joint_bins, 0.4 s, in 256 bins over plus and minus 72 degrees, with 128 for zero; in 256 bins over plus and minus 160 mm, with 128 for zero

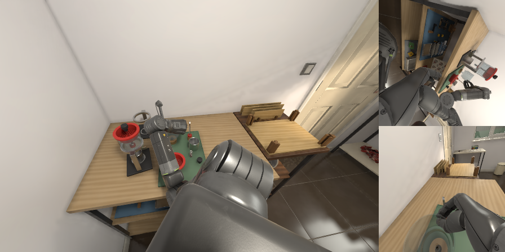R joints 21 0 29 112 -62 -98 103, 337 -549 1002, 38 -55 -74, -83 -56 0, 0, tips 15 40 124, 21 52 125, 5 51 125, -13 48 121, -28 49 110. L joints -18 29 -13 115 100 -59 78, 256 47 950, -4 -91 42, -30 41 86, 96, tips 15 12 123, 21 -106 124, 4 -106 125, -13 -107 122, -28 -104 102. Torso joints 379. Base. Head -63 41. Camera 29 -76 1481, 35 -68 -65, -89 -46 0

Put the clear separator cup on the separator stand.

140 135 126 135 140 124 103 0 128 128 128 128 128 128 128 128 128 128 128 128 128 128 128 128 128 128 128 128 128 128 255 128 128 128 128 128 128 128 128 128 128 128 128 128 128 128 129 128 128 128 128 128
